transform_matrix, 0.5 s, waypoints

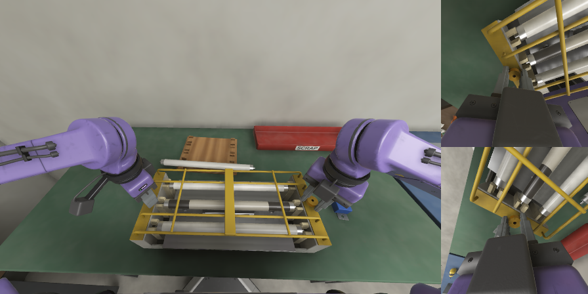R 302 -241 112, 0 0 -100, 75 66 0, 26. L 313 195 108, 0 0 -100, -61 -79 0, 26. Base. Head 0 46. Camera 131 1 489, 70 0 -72, 0 -100 0
right matrix: -0.664 0.748 0.001 0.302 0.748 0.664 -0.003 -0.241 -0.003 -0.001 -1.000 0.112; gripper: 0.026
left matrix: 0.792 -0.610 0.001 0.313 -0.610 -0.792 -0.001 0.195 0.002 0.000 -1.000 0.108; gripper: 0.026
base: 0.000 0.000 0.000
head: -0.001 0.799

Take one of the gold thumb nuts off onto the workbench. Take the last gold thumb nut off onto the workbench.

right matrix: -0.663 0.749 0.003 0.302 0.749 0.663 -0.002 -0.242 -0.003 0.000 -1.000 0.112; gripper: 0.000
left matrix: 0.888 0.460 0.002 0.313 0.460 -0.888 0.000 0.195 0.002 0.001 -1.000 0.111; gripper: 0.000
head: -0.003 0.800
